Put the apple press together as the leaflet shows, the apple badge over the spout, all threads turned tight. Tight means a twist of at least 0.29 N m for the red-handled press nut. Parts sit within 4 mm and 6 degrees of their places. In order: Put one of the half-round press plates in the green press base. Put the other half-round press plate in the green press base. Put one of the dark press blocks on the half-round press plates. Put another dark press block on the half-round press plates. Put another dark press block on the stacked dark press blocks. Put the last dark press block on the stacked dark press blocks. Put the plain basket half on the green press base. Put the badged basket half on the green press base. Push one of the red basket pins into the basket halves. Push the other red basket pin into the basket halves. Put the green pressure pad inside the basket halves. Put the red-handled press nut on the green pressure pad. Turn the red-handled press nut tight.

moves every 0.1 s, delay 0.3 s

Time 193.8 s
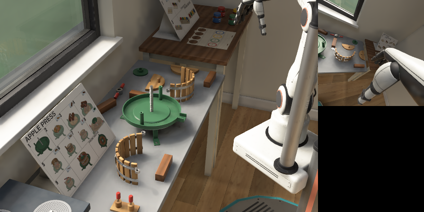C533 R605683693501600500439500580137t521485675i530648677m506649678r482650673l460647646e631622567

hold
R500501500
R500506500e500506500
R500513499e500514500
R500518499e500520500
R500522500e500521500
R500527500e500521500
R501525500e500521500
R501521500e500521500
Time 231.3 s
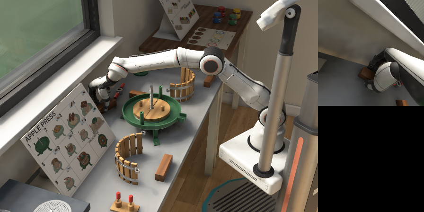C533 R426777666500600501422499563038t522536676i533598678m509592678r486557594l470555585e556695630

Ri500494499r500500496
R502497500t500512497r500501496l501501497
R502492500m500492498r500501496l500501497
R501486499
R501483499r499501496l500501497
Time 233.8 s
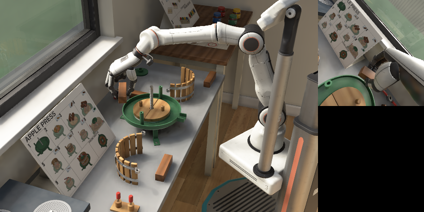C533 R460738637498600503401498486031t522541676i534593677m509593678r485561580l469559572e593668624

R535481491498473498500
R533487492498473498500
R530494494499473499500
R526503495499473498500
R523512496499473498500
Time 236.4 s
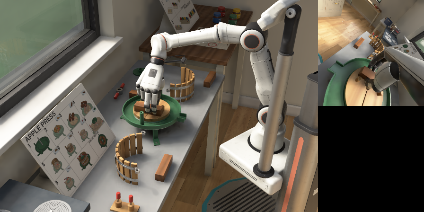C533 R494755631496600500469498405031t522541676i534593677m509593678r485561580l469559572e596667628

Rt500499500i500499500m500499500
Ri500501500m500501500
Rt500499500i500502500m500502500
Rt500499500i500503500m500503500
Rt500498500i500503500
Rt500497500i500501500
Rt500498500m500501500r500500501l500500501
Ri500501500m500502499r500500504l500499502
Rt500499500r501499506l500497507
R501495500m500502500r501495507l500498505
R501489500t500498500r501497508l501498507
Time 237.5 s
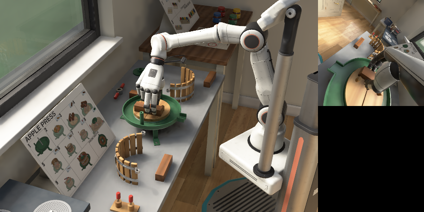C533 R494755631496600500469498405040t521536676i533597678m509597678r485561580l469559572e596667628

R501479500r499500505l502499506
R501471500r499501505
R502465500
R501463500l500500502
R501463499r500499501l500500501
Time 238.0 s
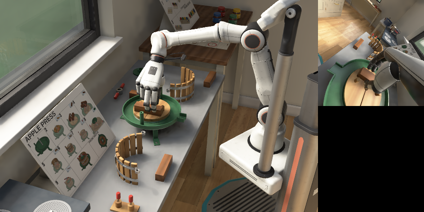C533 R494752631496600500469498405042t521535676i534598678m509599678r487557589l469556580e597667628

R501464499r500499501
R501470500
R501479500
R501488500
hold
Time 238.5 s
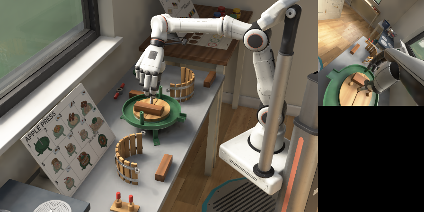C533 R494731631495600500468498405043t521534676i534598678m509599678r486557593l470556585e599666627

R501499500
hold
hold
Rt500497501i500506501m500501500
Rt500477503i501527499m500515500r500500508l501499502
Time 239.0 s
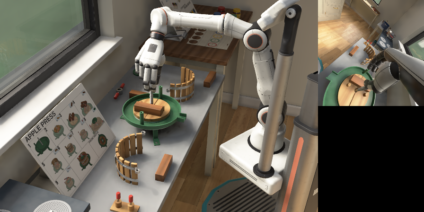C533 R494725631496600500468498405043t521534676i534598678m509599678r486557594l470556585e598666627

Rt499451498i499552491m499546494r498515540l501501524
Rt499430483i497568478m498570481r494564563l495529557
Rt498439475i496556474m497562476r496615544l488589554
Rt500461476i497532481m497543476r499606513l484617512
Rt501483486i499516488l490589481
Rr502520491l498539474
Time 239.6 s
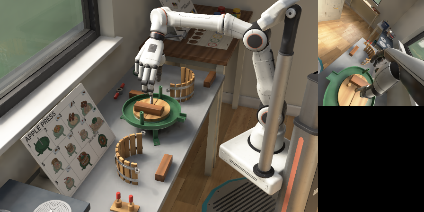C533 R494725631496600500468498405136t521488675i533648670m508642673r484572635l470556612e598666627

Rt501497496m500502498r500512493l501512487
Rl501508490
R502496497t500504502i500494506m500495506r500500503l501500500
R503491492m500495506
R504491482500499499500t500509507i500489510m500490510r500489511l503492510
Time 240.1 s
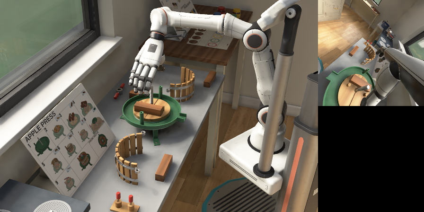C533 R494725631496600500468498405137t521448651i530684648m505685649r483680647l456675622e598666627

R506498469499499499500t500511511i500488512m500487512r500487512l503490511
R508508459t500511509i500488511m500487511r500487511l503490511
R510516452499500500500t500510507i500488510m500487510r500487510l502489510
R510522449t500510505i500486509m500487509r500488509l501487511
R509525449498499500500i500487509m500488509r500488508l500494505
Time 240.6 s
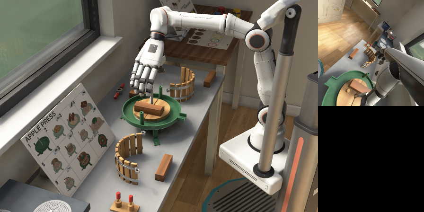C533 R495723623497600499469498405137t521456657i530674659m506675659r483675655l459671627e601665625

R510528449t500505503i500495503m500496503r500495503l499495504
R510529451t500503502i500496503m500496503r500496503l499497502
R510531451498500501500t500505503
R509533452t500505504i500499501m500499501
R508535454498500500500t500504501i500496501m500497501
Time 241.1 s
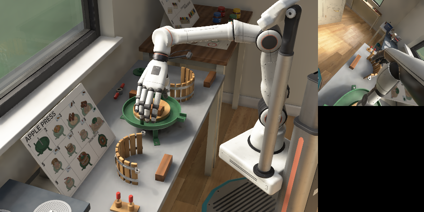C533 R500736596498600499470499405137t521471667i530656673m506656674r483657668l460655640e608663619

R508537457t500502501i500499500m500499500
R508537462497500501500t500503500i500499500
R507535469497499501500t500507503i500497501m500498500
R505530479t500513504i500494502m500497500
R503523488t500514504i500493502m500496500
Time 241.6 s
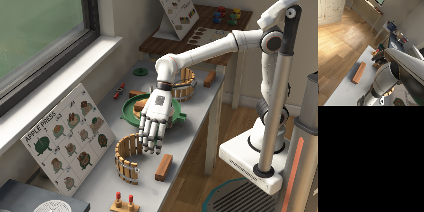C533 R504755570500600499470499405137t521477670i530652674m506654675r483655670l460652642e608663615

R501513496t500495499i500504499m500502500
R500504500t500495499i500504499m500502500
Rt500490498i500506498m500503500
R501499501
Rm500501500
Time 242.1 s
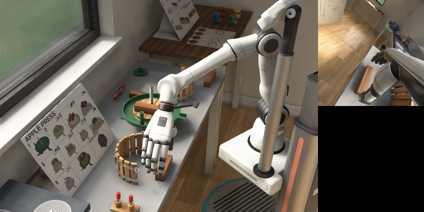C533 R506769559499600497471497404137t521490674i530647676m506651675r483655670l460652642e604664613

R500502501i500501500
R500507502
R500512503500500501500
R500515502
R501515501
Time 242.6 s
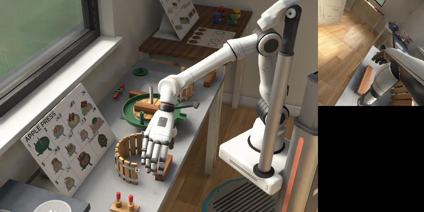C533 R506770559499600496471496404137t521480672i530653674m506654675r483655670l460652642e604664613

R501512501
R501506501
R501502501
R501500500
hold
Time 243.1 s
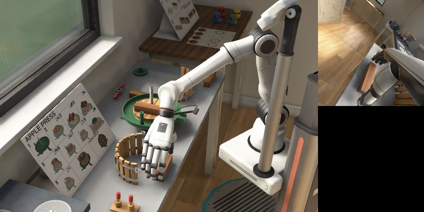C533 R506777560498600496471496404137t521480672i530654674m506654675r483655670l460652642e601665613

Rt500505503i500494503m500495503r500494503l500495503
hold
Rt500505503i500494503m500495502r500494502l500495503
Rt500506502i500495502m500494501r500494500l501497502
Ri500496501m500495500
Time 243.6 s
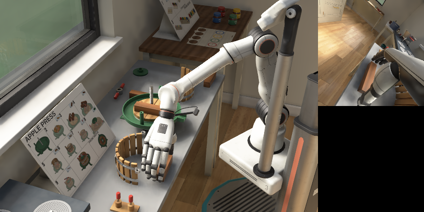C533 R506778560498600496471496404137t521481674i530652676m506652677r483653672l460650644e601665613

Rt500506501i500496500m500495500r499495500
Rt500507501i499500500m500496500r499495500l500499501
Rt500505500i500502500m500495500r500495500
Rt500499500m500495500r500495500l500499501
Rt500502501i500497501m500499500r500498500l500496502
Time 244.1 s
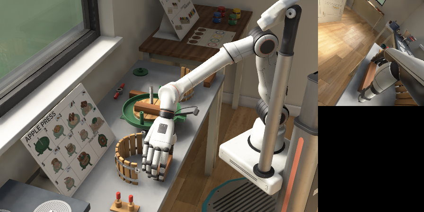C533 R506778560498600496471496404133t521490677i530643678m506644678r482644673l461646647e601665613

Rt500510502i500495501l500495503
Rt500519503i500493502m500499500
Rt500519503i500493502m500497501
Rt500515502i500491502m500494500
hold
